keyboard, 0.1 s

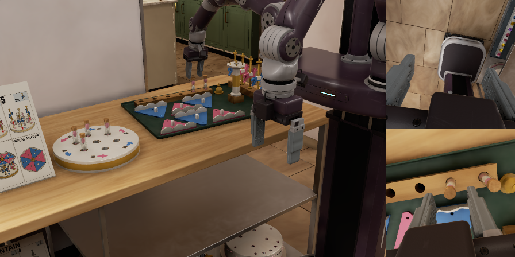R -9 560 1886, -10 98 18, 89 0 46, 44. L 164 423 860, 0 100 0, -58 0 81, 94. Base. Camera 1466, -1 40 92, 100 2 0

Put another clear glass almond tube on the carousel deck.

R> a2 f10 w2
